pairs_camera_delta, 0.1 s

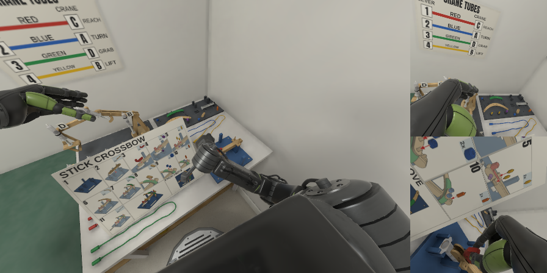R 28 63 606, 47 29 83, -55 -64 54, 0, tips 16 36 124, 17 55 126, 6 45 63, -10 43 56, -22 42 51. L -310 -79 354, 61 4 79, 63 58 -52, 96, tips 15 12 123, 21 -106 124, 4 -106 125, -13 -107 122, -28 -104 102. Base. Head -24 49. Camera 624, 0 -66 -75

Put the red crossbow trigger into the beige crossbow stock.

R: position x=+2 y=+2 z=-2 rotation rx=+5.0 ry=-2.6 rz=+2.3 thumb thumb_x=+1 thumb_y=+10 thumb_z=-3 index index_x=+1 index_y=-9 index_z=-3 middle middle_x=+0 middle_y=+0 middle_z=+0 ring ring_x=+0 ring_y=-1 ring_z=+0 little little_x=+1 little_y=+0 little_z=+0 | L: position x=+0 y=+0 z=+0 ring ring_x=+0 ring_y=+0 ring_z=+0 | base forward=+0 left=+0 turn_left=+0.0
